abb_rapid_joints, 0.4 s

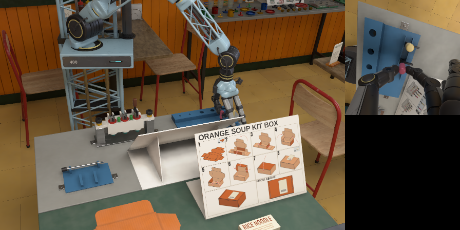R joints -53 48 9 89 -9 43 39, 444 639 885, 0 0 -100, 89 45 0, 12, tips 0 -20 175, 30 118 163, 0 16 177, -30 117 163. Torso joints 527. Base. Camera 1815 248 1786, -83 10 -55, 9 99 3
MoveAbsJ [-53.1,48.1,8.6,89.2,-8.8,43.3,38.5], vmax, fine, tool0;
g_MoveTo 12.1;
Set_thumb [0.0,-19.7,175.0];
Set_index [30.3,117.9,162.8];
Set_middle [0.0,15.7,177.3];
Set_ring [-30.3,116.6,163.4];
Set_torso [526.7];
Set_base [0.0,0.0,0.0];

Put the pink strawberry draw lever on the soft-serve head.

MoveAbsJ [-48.1,40.8,11.3,96.9,-10.4,43.2,29.0], vmax, fine, tool0;
g_MoveTo 0.1;
Set_thumb [0.0,-10.3,171.8];
Set_index [30.3,104.8,171.6];
Set_middle [0.0,0.2,170.7];
Set_ring [-30.3,104.1,171.7];
Set_base [0.1,0.1,0.0];
